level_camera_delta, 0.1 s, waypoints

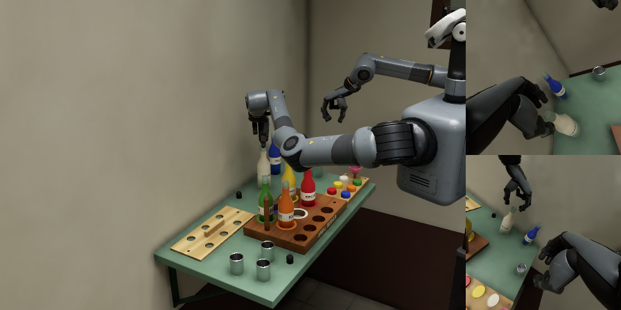R 349 694 1827, 0 100 0, -82 0 57, 32, tips 17 23 123, 26 71 124, 6 71 124, -13 40 66. L 76 754 1783, 0 100 0, -8 0 -100, 41, tips 17 -18 124, 26 -76 125, 6 -75 125, -13 -40 67. Base. Camera 960, -2 41 91, 100 5 0

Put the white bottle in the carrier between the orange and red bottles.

R499500501499499501501t500500500i500500500m500500500r500500499 L500525500500500500493t500499500i500501500m500501500r500501500 B500500500
